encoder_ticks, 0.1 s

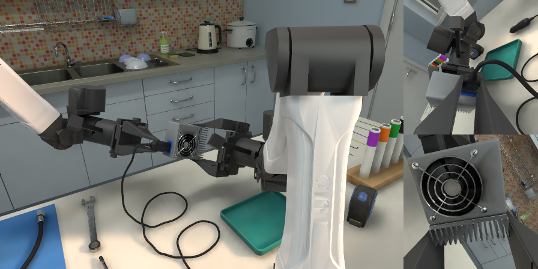R joints 9 20 144 -64 33 107, 399 -81 127, 40 91 -9, 42 -10 90, 70. L joints 26 16 135 -46 25 102, 317 -19 156, -4 -99 -11, -43 11 -90, 19. Camera -135 -246 412, 87 24 -43, 26 -97 -3
2146,2275,3682,1316,2422,3268,70,2346,2232,3580,1524,2331,3212,19

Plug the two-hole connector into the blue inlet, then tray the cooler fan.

2147,2276,3682,1313,2424,3270,60,2346,2241,3579,1505,2330,3223,9
